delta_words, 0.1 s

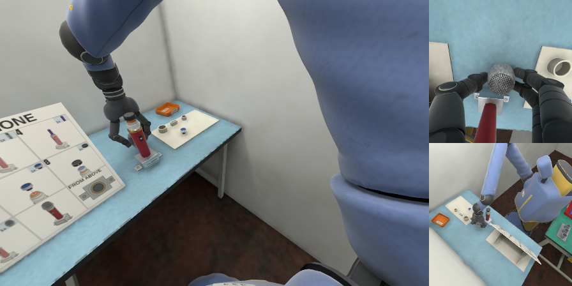R -330 373 468, 1 100 0, 59 -1 81, 46, tips 0 -35 176, 15 34 178, -15 32 178. Base. Camera 1195, 0 65 76, 100 0 0

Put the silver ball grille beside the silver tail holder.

R down 20 tipleft 1 close 15t500519495i500482496m500486497 B500500500
